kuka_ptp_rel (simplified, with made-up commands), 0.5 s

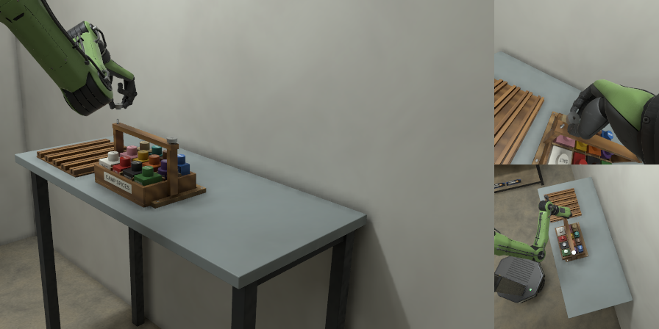R joints 8 32 110 -99 66, 472 -398 226, 4 2 -100, 44 -90 0, 20, tips 15 27 125, 24 63 126, 6 61 125, -10 42 58. Torso joints 923. Base. Camera -1087 -492 557, 93 -18 -32, -17 -98 4

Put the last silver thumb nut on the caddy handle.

PTP_REL {A1 -1.24, A2 -0.81, A3 -1.91, A4 3.39, A5 0.36}
GRIP(4.8)
